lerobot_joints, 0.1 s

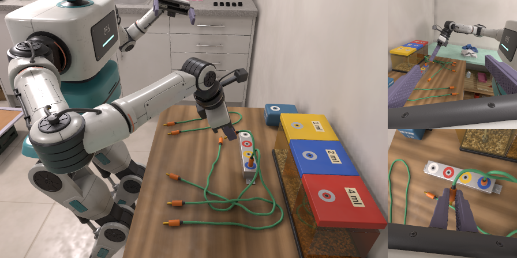R joints 83 57 -79 107 -93 65 -141, 531 -175 111, 34 39 -86, 24 -92 -32, 12. L joints -8 50 46 115 -37 89 -34, 312 279 306, 19 -98 -7, -95 -20 24, 128. Torso joints 314. Base. Camera 482 -857 603, -7 81 -58, 100 9 1
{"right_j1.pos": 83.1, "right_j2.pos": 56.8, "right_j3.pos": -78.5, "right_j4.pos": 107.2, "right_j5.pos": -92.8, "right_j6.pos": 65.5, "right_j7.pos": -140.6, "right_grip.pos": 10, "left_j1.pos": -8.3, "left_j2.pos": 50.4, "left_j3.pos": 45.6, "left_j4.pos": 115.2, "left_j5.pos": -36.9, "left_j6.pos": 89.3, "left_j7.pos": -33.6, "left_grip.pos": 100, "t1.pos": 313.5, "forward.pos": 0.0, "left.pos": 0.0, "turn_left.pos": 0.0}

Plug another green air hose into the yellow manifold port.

{"right_j1.pos": 80.0, "right_j2.pos": 58.9, "right_j3.pos": -79.5, "right_j4.pos": 112.3, "right_j5.pos": -106.6, "right_j6.pos": 55.8, "right_j7.pos": -141.3, "right_grip.pos": 0, "left_j1.pos": -8.3, "left_j2.pos": 50.4, "left_j3.pos": 45.5, "left_j4.pos": 115.2, "left_j5.pos": -37.0, "left_j6.pos": 89.3, "left_j7.pos": -33.7, "left_grip.pos": 100, "t1.pos": 313.6, "forward.pos": 0.1, "left.pos": 0.0, "turn_left.pos": 0.0}
